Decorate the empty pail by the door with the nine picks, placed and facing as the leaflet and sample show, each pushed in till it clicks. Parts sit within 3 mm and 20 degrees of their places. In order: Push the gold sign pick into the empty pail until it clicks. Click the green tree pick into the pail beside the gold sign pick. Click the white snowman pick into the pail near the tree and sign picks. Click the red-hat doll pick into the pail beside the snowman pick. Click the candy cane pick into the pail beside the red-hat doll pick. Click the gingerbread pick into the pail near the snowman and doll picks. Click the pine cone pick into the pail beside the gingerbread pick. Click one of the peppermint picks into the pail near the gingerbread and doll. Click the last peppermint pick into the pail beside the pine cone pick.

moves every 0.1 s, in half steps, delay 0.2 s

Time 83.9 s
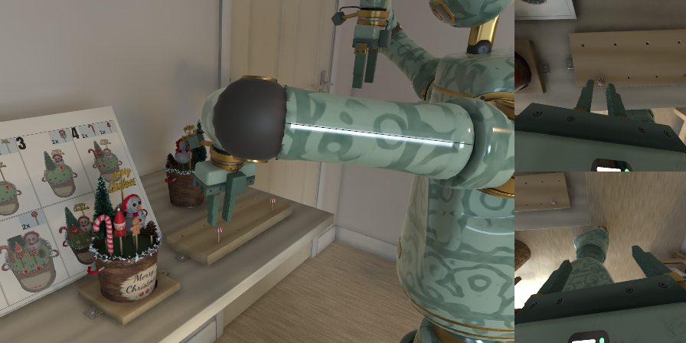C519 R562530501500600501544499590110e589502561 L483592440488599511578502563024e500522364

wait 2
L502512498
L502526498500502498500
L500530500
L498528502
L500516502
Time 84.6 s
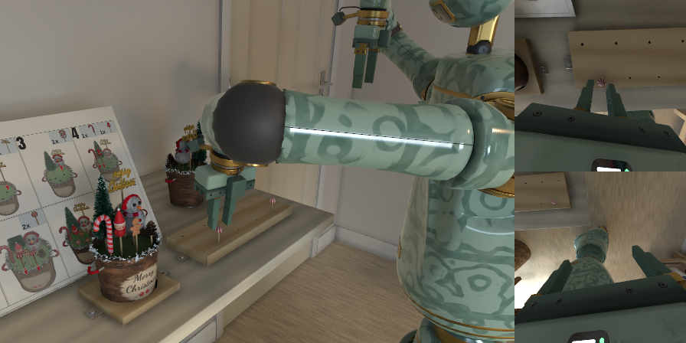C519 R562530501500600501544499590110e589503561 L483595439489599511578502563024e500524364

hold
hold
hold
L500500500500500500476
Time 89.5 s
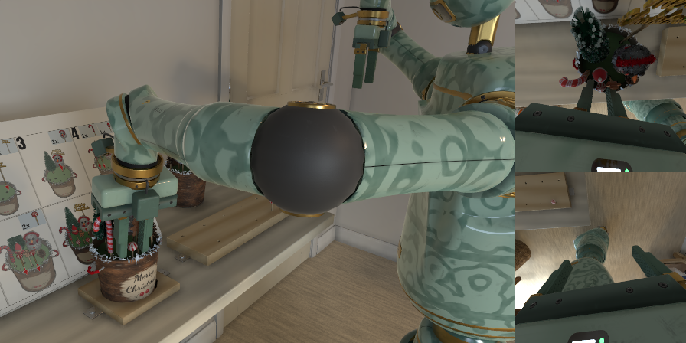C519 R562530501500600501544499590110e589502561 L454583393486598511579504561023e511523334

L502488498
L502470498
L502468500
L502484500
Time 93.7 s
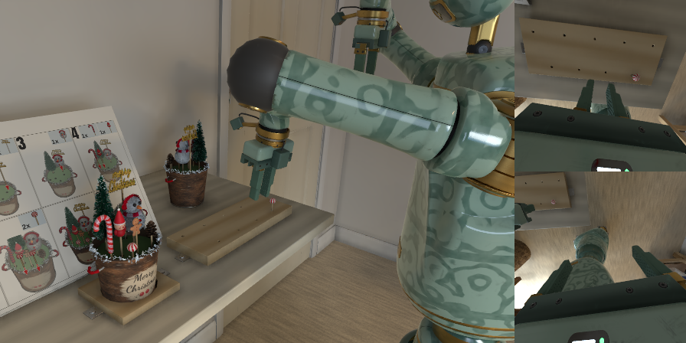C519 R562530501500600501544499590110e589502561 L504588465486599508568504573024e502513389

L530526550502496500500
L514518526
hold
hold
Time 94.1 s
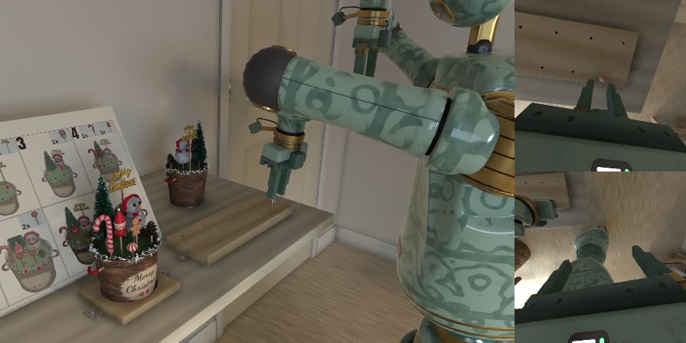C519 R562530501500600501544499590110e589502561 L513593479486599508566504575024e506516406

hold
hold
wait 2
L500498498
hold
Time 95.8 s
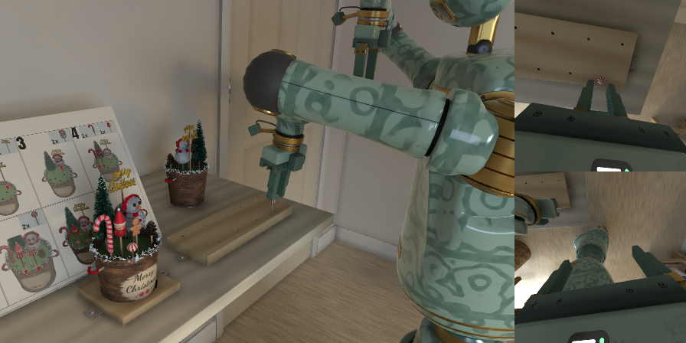C519 R562530501500600501544499590110e589502561 L512595479487599508566503575024e506518407

L500512502
L500504500
hold
hold
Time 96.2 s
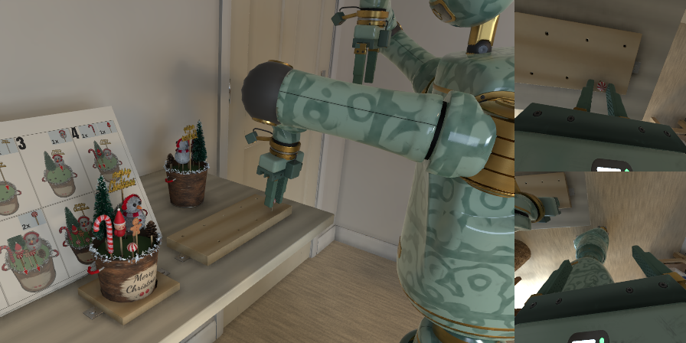C519 R562530501500600501544499590110e589502561 L512599480487599509566502575024e506522407

L502498500500500500476
hold
hold
hold
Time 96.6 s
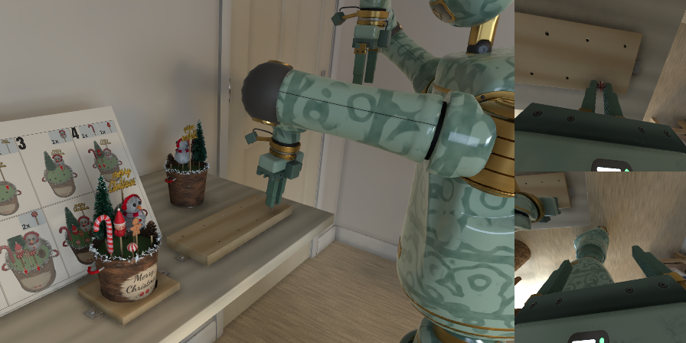C519 R562530501500600501544499590110e589502561 L511599479487599509566502575014e506522407

L502494500
L502476500
L500456498
L490446485
L479446469
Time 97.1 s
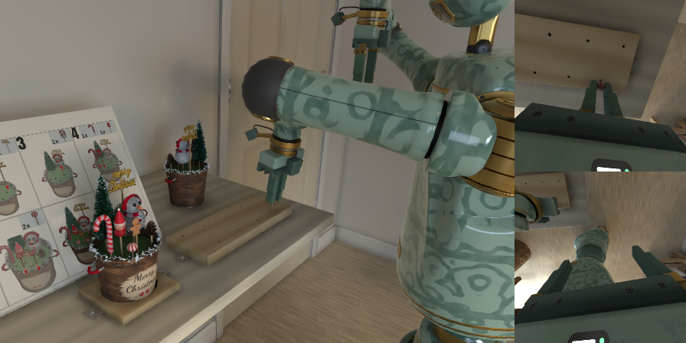C519 R562530501500600501544499590110e589502561 L512596479487599509566502575014e506520407

L466458444
L452472422500500500500
L445478413
L444482411500502500500
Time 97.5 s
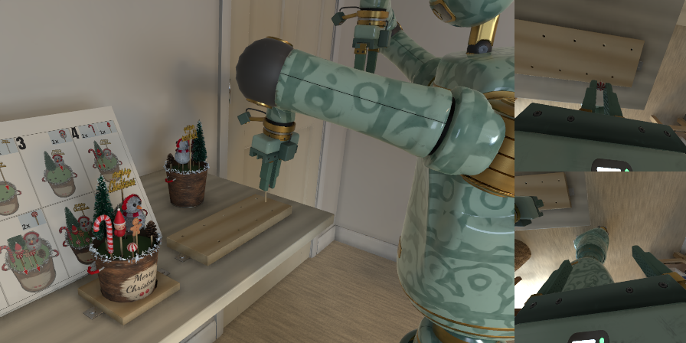C519 R562530501500600501544500590110e589502561 L506585471487599509566501575014e504513398

L447482413
L447480413
L445480413
L445480413
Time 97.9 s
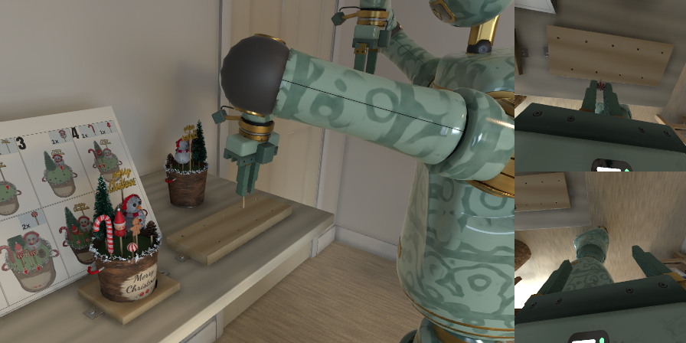C519 R562530501500600501544500590110e589503562 L494581452488599510567501575014e501512377

L447480413
L447480413500500502500
L445480413
L445480413
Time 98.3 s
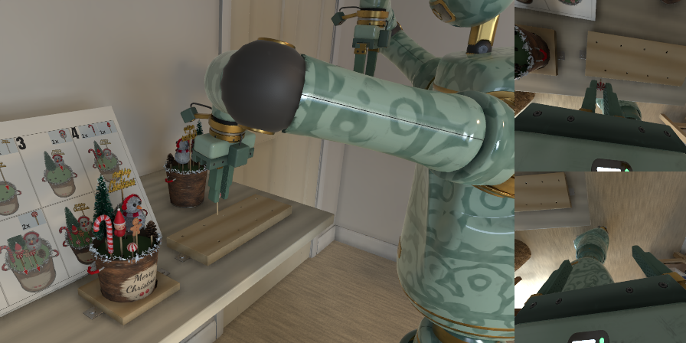C519 R562530501500600501544500590110e589502561 L482577433488599510567501575014e502512359

L445480413
L447480413
L447482415
L450486418500502502500
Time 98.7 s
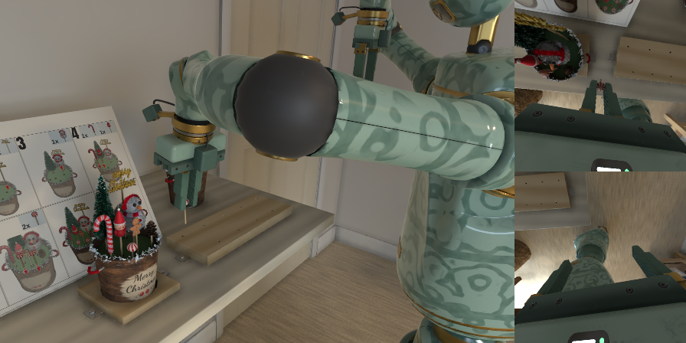C519 R562530501500600501544499590110e589502561 L469573413488599510567501574014e507514344

L463508443
L481530470
L494524489
L500508498
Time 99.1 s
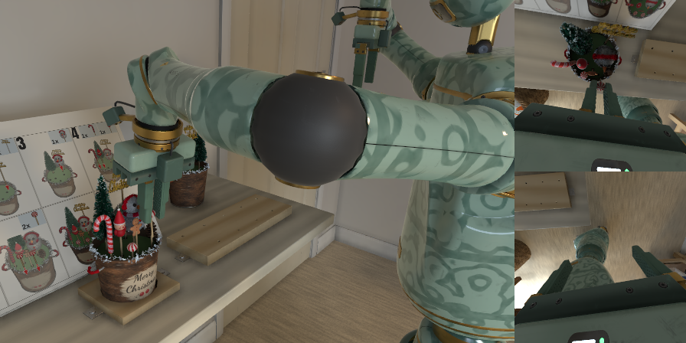C519 R562530500500600501544499590110e589502561 L460573399487599511567500574014e511517335

hold
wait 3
L502498502
hold
hold
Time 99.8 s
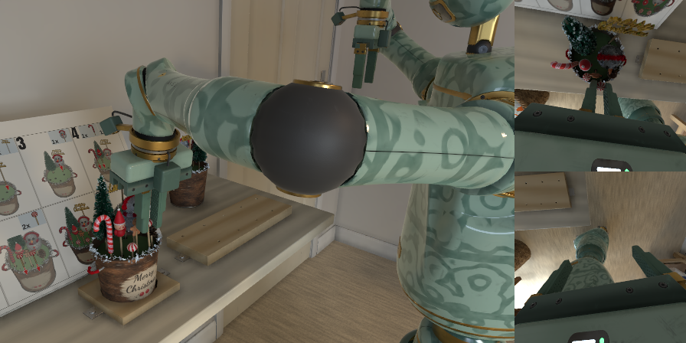C519 R562530501500600501544499590110e589502561 L460575398487599510567501574014e511519335

hold
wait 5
L499506504496498501500
L497512507492498503500
L497514505
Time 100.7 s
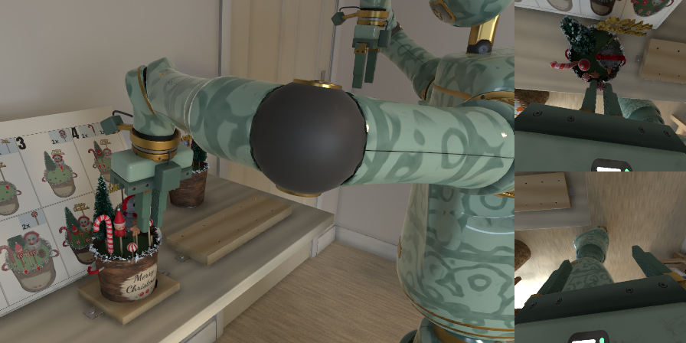C519 R562530500500600501544499590110e589502561 L460575398487599510567501574014e511518335

L500514502
L502516500
L502520498
L500524500
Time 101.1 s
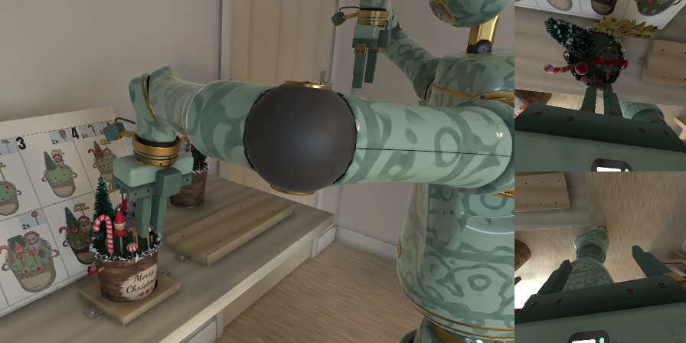C519 R562530501500600501544499590110e589502561 L459578399486599507567504574014e510519337

L500526500
L500516500
hold
hold
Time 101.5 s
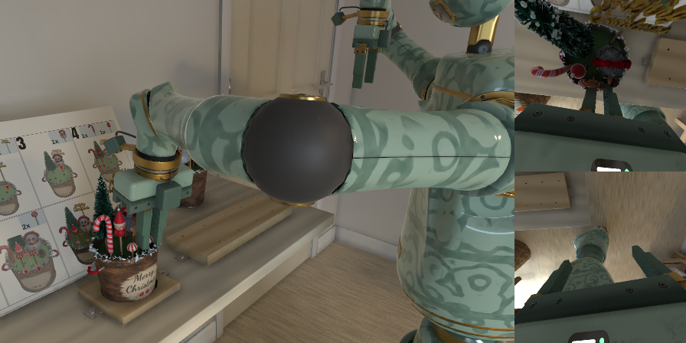C519 R562530501500600501544499590110e589502561 L459583399486599507567504574014e509522337

hold
L502502500500500498510
L502502500500500500506
hold
hold
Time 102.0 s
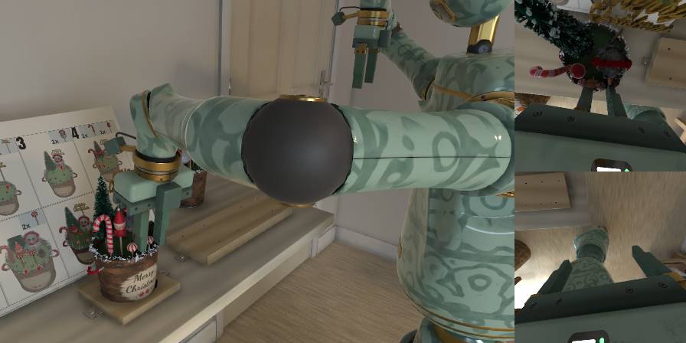C519 R562530501500600501544499590110e589502561 L459584399486599507567504574023e509522337

L502488498
L504470497
L504468497
L504482499
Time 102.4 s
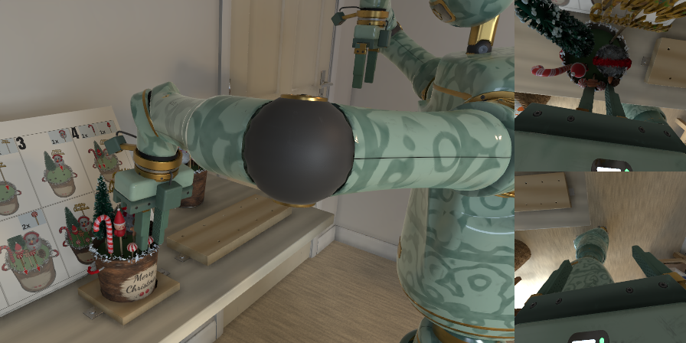C519 R562530501500600501544499590110e589502561 L459583399485599507567505574020e509522336

hold
hold
L500500498
L500500498500500500480
hold
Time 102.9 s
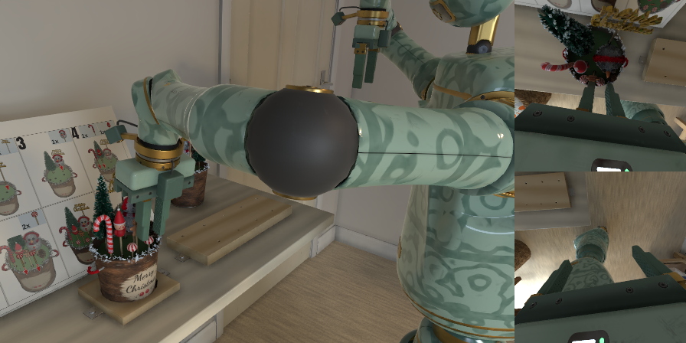C519 R562530501500600501544499590110e589502561 L460579399485599507567504574020e510520336

hold
hold
L502502500
L502508500
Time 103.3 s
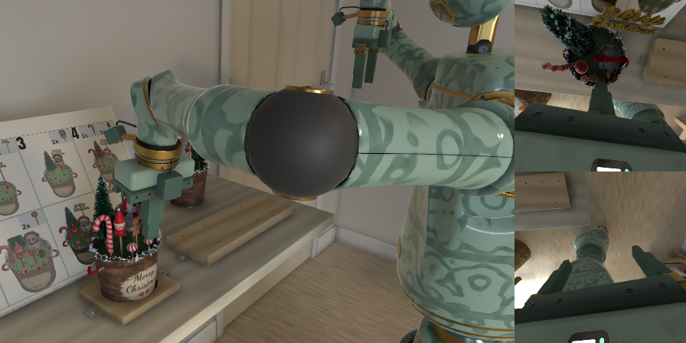C519 R562530501500600501544499590110e589502561 L460579399486599507567504574000e510520336

L500514500
L500518500
L502524500
L500530498
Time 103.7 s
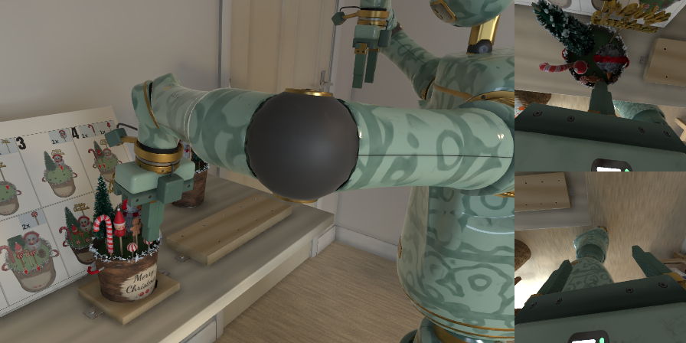C519 R562530501500600501544499590110e589502561 L460580399485599507567505574000e510521336

L500532498
hold
hold
L502514498497500494500
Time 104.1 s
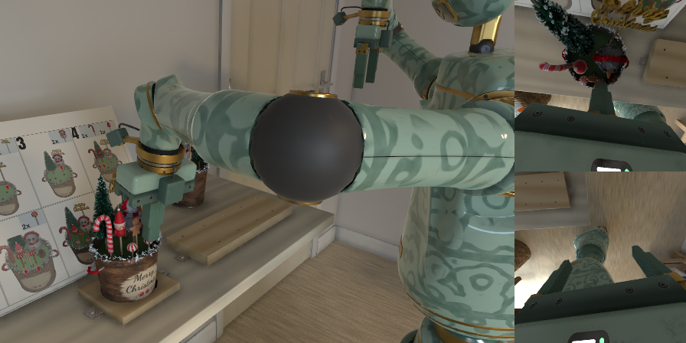C519 R563530501500600501544500590110e589502561 L460580399483598508567505574000e510521336

L504492497e499486504
L509470493e506474497
L522448485e516470484
L538434470e527476466
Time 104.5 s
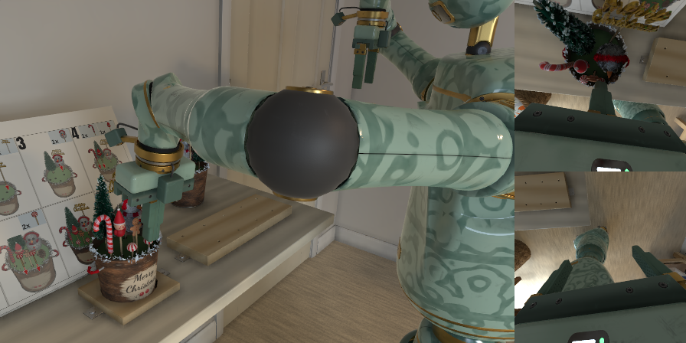C519 R562530501500600501544499590110e588503561 L460579399486599507567504574000e510520336

L545430459500500500540e534478457
L546430455500500500540e542476455
L550428452500500498540
L554428452498500498540
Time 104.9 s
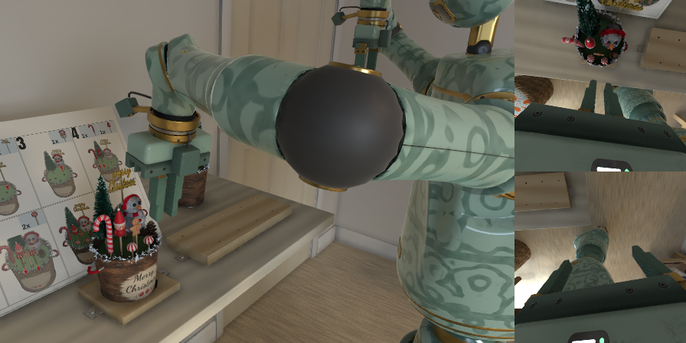C519 R562530501500600501544499590110e589503561 L467565392485599507567505575030e516515329

L550430452498500498540
L543440459500500498530
L532454469
L518474483
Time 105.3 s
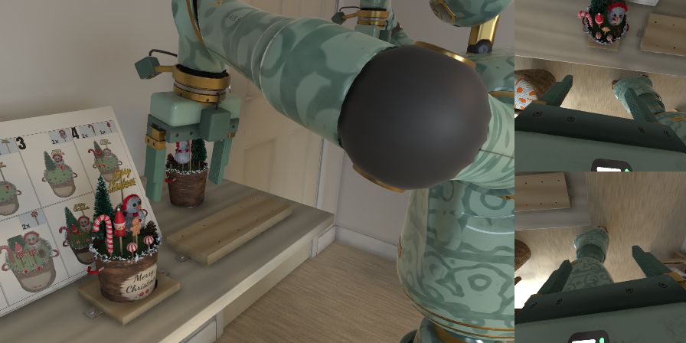C519 R562530501500600501544499590110e589502561 L478550381485599507566505575108e525511320

L507492495
hold
hold
hold
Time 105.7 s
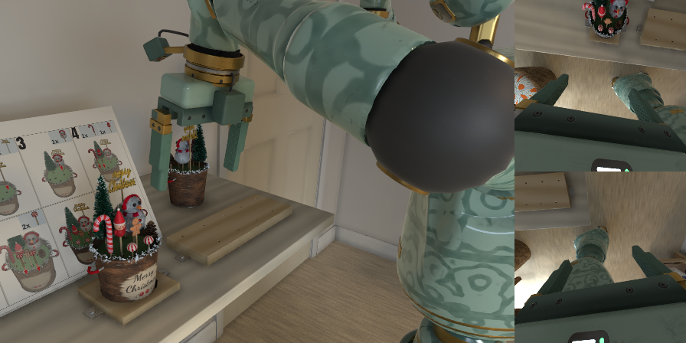C519 R562530501500600501544499590110e589502561 L481545378486599507567504575110e529510317

hold
hold
hold
hold
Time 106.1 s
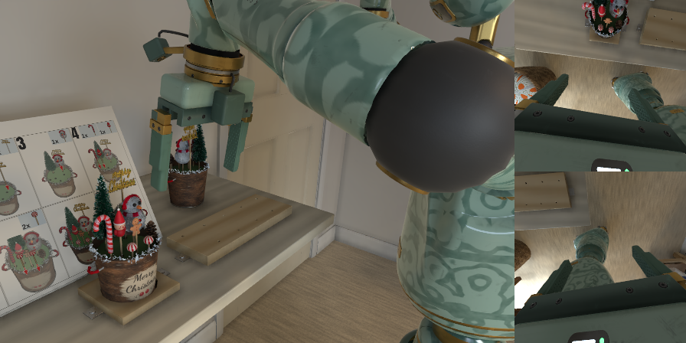C519 R562530501500600501544499590110e589502561 L481545378486599507566504575110e529510317

hold
hold
hold
hold
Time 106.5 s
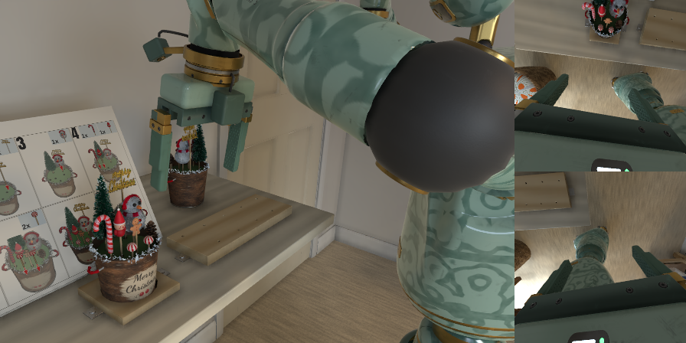C519 R562530501500600501544499590110e589502561 L481545378486599507566504575110e529510317

done
